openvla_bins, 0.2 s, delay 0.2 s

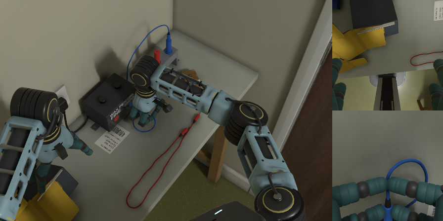R -58 20 1293, 0 58 82, -60 65 -46, 0, tips 19 -7 109, 19 7 109, -19 11 108, -19 -10 108. L -238 122 922, 0 58 82, 70 -58 41, 112, tips 19 66 131, 19 -66 131, -19 -66 131, -19 66 131. Base. Camera 1093, 0 -58 -82

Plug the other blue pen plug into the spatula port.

124 124 132 127 127 126 0 128 128 128 128 128 128 128 128 128 128 128 128 128 128 128 128 128 128 255 128 128 128 128 128 128 128 128 128 128 128 128 128 128 128
